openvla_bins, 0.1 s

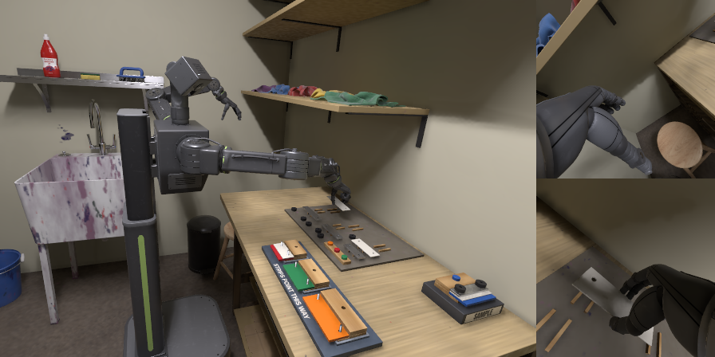R 316 106 1279, -7 92 39, 95 -7 32, 35, tips 12 15 104, 20 62 105, 5 62 105, -8 35 48, -18 34 44. L -204 -332 1576, -6 95 31, -92 7 -39, 81, tips 13 10 103, 18 -89 104, 3 -90 105, -11 -90 102, -24 -88 86. Base. Camera 559, 6 -95 -31

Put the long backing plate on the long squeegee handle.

123 132 110 128 128 128 63 128 128 128 128 128 128 128 128 128 128 128 128 128 128 128 128 128 128 128 128 128 255 128 128 128 128 128 128 128 128 128 128 128 128 128 128 128 128 128 128
